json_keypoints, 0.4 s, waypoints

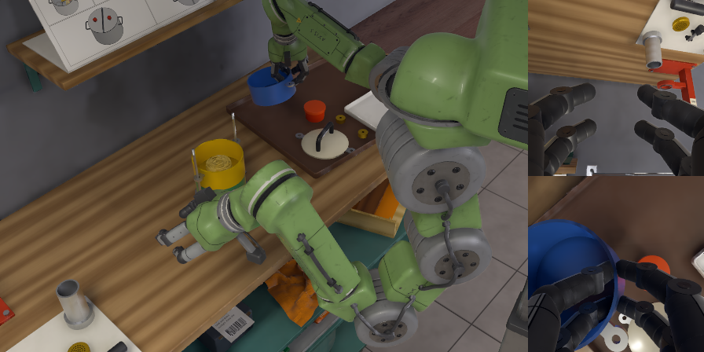R 627 -327 137, 14 -30 -94, -85 -53 4, 0, tips 18 -5 147, 18 7 146, -18 6 145, -18 -7 146. L 421 321 277, 75 1 -66, -2 100 0, 35, tips 18 26 147, 18 -26 146, -18 -26 146, -18 26 146. Base. Camera -103 784 997, 45 -59 -67, -83 -56 -6
{"right": {"points": [610.7, -291.2, 250.8, 635.8, -321.8, 137.0, 618.9, -332.4, 137.9], "thumb": [17.6, -5.4, 146.6], "index": [18.4, 6.5, 146.1], "middle": [-18.4, 6.2, 145.4], "ring": [-18.4, -6.5, 145.6]}, "left": {"points": [330.9, 319.3, 356.5, 420.0, 348.5, 276.7, 421.0, 293.0, 276.7], "thumb": [18.4, 25.8, 146.6], "index": [18.4, -25.7, 146.5], "middle": [-18.4, -25.7, 146.5], "ring": [-18.4, 25.7, 146.5]}, "base": [0.0, 0.0, 0.000]}

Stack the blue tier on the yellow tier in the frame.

{"right": {"points": [568.9, -262.9, 330.4, 594.8, -270.9, 213.1, 583.7, -287.5, 213.5], "thumb": [18.0, 22.2, 129.1], "index": [18.4, -30.0, 120.6], "middle": [-18.4, -29.2, 120.8], "ring": [-18.4, 28.5, 121.6]}, "left": {"points": [330.9, 319.3, 356.5, 420.0, 348.9, 276.6, 421.0, 292.8, 276.7], "thumb": [18.4, 26.4, 146.9], "index": [18.4, -25.8, 147.0], "middle": [-18.4, -25.8, 147.0], "ring": [-18.4, 25.8, 147.0]}, "base": [0.0, 0.1, 0.000]}
